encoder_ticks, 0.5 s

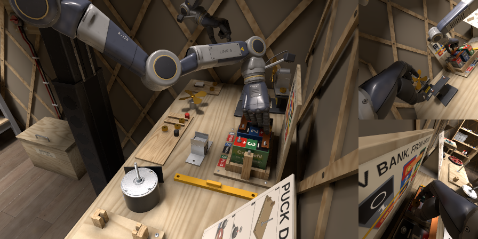R joints -24 56 -41 37 -5 -100 137, 589 1 132, 30 2 -95, 8 -100 0, 12, tips 15 29 124, 15 66 126, 7 45 63, -10 42 56, -22 42 51. L joints 20 99 131 116 -59 -116 -164, 364 347 260, 48 -21 -85, -78 35 -52, 31, tips 15 -15 125, 15 -78 125, 6 -43 74, -10 -41 66, -22 -39 59. Torso joints 711. Base. Camera 579 -625 574, -34 75 -57, 92 38 -5
1771,2686,1583,2467,1990,910,3605,12,15,29,124,15,66,126,7,45,63,-10,42,56,-22,42,51,2279,3172,3536,3367,1376,732,182,31,15,-15,125,15,-78,125,6,-43,74,-10,-41,66,-22,-39,59,711,0,0,2048

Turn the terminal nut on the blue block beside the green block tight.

1981,2590,1418,2755,2020,1073,3026,17,15,25,124,15,69,126,7,44,68,-10,41,60,-22,41,54,2278,3173,3535,3367,1375,732,183,30,15,-15,125,15,-78,125,6,-44,74,-10,-41,65,-21,-39,59,710,0,0,2048
